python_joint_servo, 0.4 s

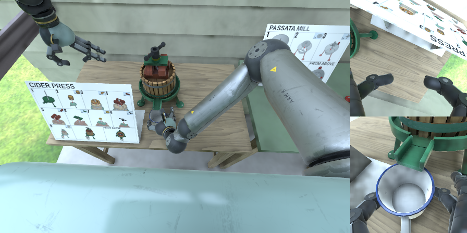R joints 85 -2 -140 111 -7 -72 -132, 452 101 55, 71 40 -58, 48 -88 -1, 73, tips 0 -49 145, 23 78 145, 0 41 146, -23 78 145. L joints 131 47 -137 89 -77 28 54, 550 405 301, -3 1 -100, -35 94 2, 46, tips 0 33 129, 23 -101 131, 0 -31 130, -23 -103 129. Torso joints 709. Base. Camera 120 5 697, 48 2 -88, 5 -100 0
right.servo_j([1.483, -0.030, -2.441, 1.944, -0.125, -1.257, -2.304])
right.gripper.move(0.073)
right.move_thumb(0.000, -0.049, 0.145)
right.move_index(0.023, 0.078, 0.145)
right.move_middle(0.000, 0.041, 0.146)
right.move_ring(-0.023, 0.078, 0.145)
left.servo_j([2.288, 0.812, -2.396, 1.549, -1.352, 0.482, 0.942])
left.gripper.move(0.046)
left.move_thumb(0.000, 0.033, 0.129)
left.move_index(0.023, -0.101, 0.131)
left.move_middle(0.000, -0.031, 0.130)
left.move_ring(-0.023, -0.103, 0.129)
torso.move(0.709)
base.move(0.000, 0.000, 0.000)

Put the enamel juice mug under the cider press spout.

right.servo_j([1.504, -0.047, -2.470, 1.927, -0.094, -1.228, -2.293])
right.gripper.move(0.057)
right.move_thumb(0.000, -0.022, 0.141)
right.move_middle(0.000, 0.003, 0.136)
left.move_thumb(0.000, 0.033, 0.130)
left.move_index(0.023, -0.104, 0.128)
